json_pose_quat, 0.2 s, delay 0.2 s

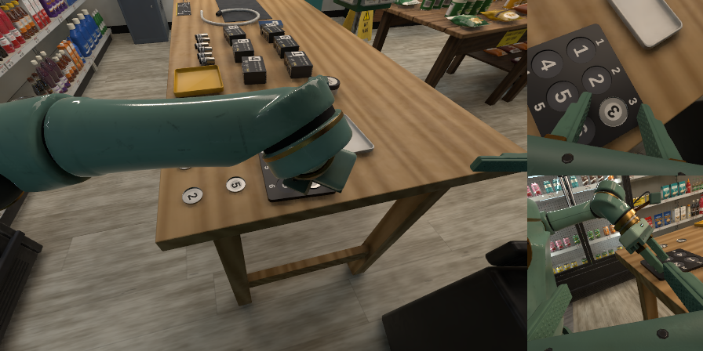R 304 -331 119, 38 92 -7, 92 -38 1, 110. L 482 -190 30, 37 -42 -83, -75 -66 0, 56. Camera 262 -25 325, 62 -21 -76, -32 -95 0
{"right": {"position": [0.304, -0.331, 0.119], "rotation": [0.377, -0.608, -0.408, -0.568], "gripper": 0.110}, "left": {"position": [0.482, -0.190, 0.030], "rotation": [0.120, 0.872, -0.392, 0.267], "gripper": 0.056}}

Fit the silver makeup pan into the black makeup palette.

{"right": {"position": [0.305, -0.330, 0.119]}, "left": {"position": [0.469, -0.174, 0.076], "rotation": [0.119, 0.872, -0.392, 0.267], "gripper": 0.070}}
